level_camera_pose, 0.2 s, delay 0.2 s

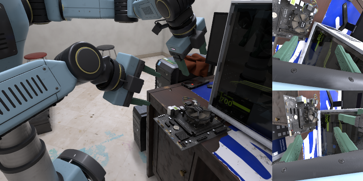R 32 211 391, 67 53 52, 36 -85 39, 70. L 179 177 503, 44 84 33, 67 -55 50, 84. Camera 431, -1 48 88, 100 3 0
R508553348567553552536415539070 L545544376544584533567445550084

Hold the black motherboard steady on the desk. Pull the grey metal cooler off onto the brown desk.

R516555353579531553525405519070 L551544372546583533567444549084
